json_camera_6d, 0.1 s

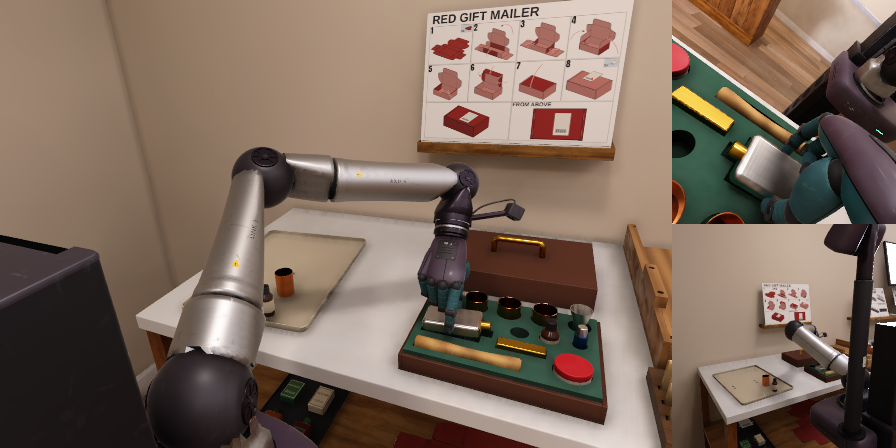R 206 161 768, 10 93 36, -42 36 -83, 35, tips 15 13 124, 15 80 125, 6 45 63, -10 43 56, -22 42 51. Base. Camera 521, -7 -92 -39
{"arm": {"position": [0.206, 0.161, 0.768], "rotation": [0.901, 0.070, -0.428, -0.423, 0.362, -0.831], "gripper": 0.035, "thumb": [0.015, 0.013, 0.124], "index": [0.015, 0.080, 0.125], "middle": [0.006, 0.045, 0.063], "ring": [-0.010, 0.043, 0.056], "little": [-0.022, 0.042, 0.051]}, "base": [0.000, 0.000, 0.000]}

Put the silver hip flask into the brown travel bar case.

{"arm": {"position": [0.206, 0.167, 0.771], "rotation": [0.901, 0.070, -0.428, -0.422, 0.362, -0.831], "gripper": 0.020, "thumb": [0.016, 0.031, 0.122], "index": [0.017, 0.062, 0.123], "middle": [0.006, 0.044, 0.062], "ring": [-0.010, 0.043, 0.056], "little": [-0.021, 0.042, 0.051]}, "base": [0.000, 0.000, 0.000]}
